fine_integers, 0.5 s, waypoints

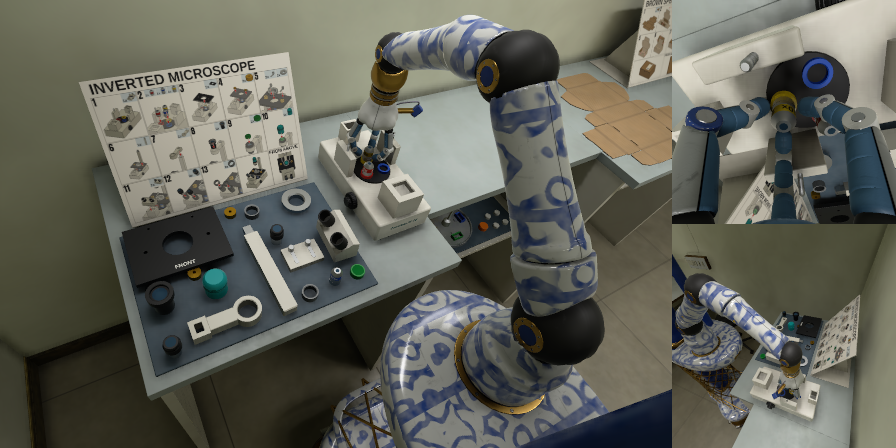R 606 -50 106, 0 0 -100, -71 71 0, 32, tips 0 -24 146, 21 12 146, -21 12 146. Base. Camera 14 436 754, 50 -37 -78, -44 -89 14
60569,-5018,10580,-11983,29036,-42,3208,0,-2390,14617,2078,1183,14611,-2129,1173,14610,0,0,0

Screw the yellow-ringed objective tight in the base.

60575,-4989,10620,-11875,29071,-41,1436,0,-1266,14616,1173,677,14611,-1113,677,14609,-13,-12,0
